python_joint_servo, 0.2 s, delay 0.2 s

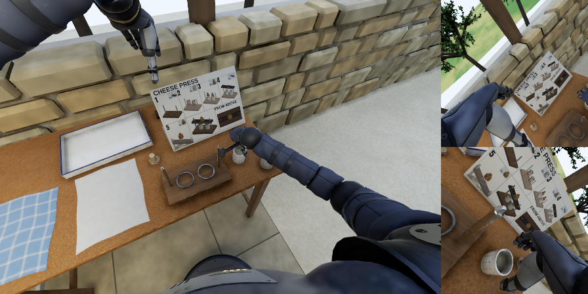R joints 29 29 -47 91 10 -65 27, 579 -186 100, 6 -25 -97, 97 26 0, 78, tips 15 0 125, 21 93 125, 4 93 125, -12 94 122, -27 95 107. L joints 98 26 -72 99 65 -97 67, 567 63 513, 0 0 -100, -100 0 0, 96, tips 15 12 123, 21 -106 124, 4 -106 125, -13 -107 122, -28 -104 102. Torso joints 911. Base. Camera 122 -14 753, 58 -11 -81, -19 -98 0
right.servo_j([0.504, 0.498, -0.821, 1.584, 0.177, -1.131, 0.470])
right.gripper.move(0.078)
right.move_thumb(0.015, 0.000, 0.125)
right.move_index(0.021, 0.093, 0.125)
right.move_middle(0.004, 0.093, 0.125)
right.move_ring(-0.012, 0.094, 0.122)
right.move_little(-0.027, 0.095, 0.107)
left.servo_j([1.715, 0.460, -1.265, 1.725, 1.137, -1.697, 1.167])
left.gripper.move(0.096)
left.move_thumb(0.015, 0.012, 0.123)
left.move_index(0.021, -0.106, 0.124)
left.move_middle(0.004, -0.106, 0.125)
left.move_ring(-0.013, -0.107, 0.122)
left.move_little(-0.028, -0.104, 0.102)
torso.move(0.911)
base.move(0.000, 0.000, 0.000)

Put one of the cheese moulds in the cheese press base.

right.servo_j([0.498, 0.495, -0.823, 1.575, 0.170, -1.118, 0.472])
right.move_middle(0.004, 0.094, 0.125)
right.move_ring(-0.013, 0.094, 0.122)
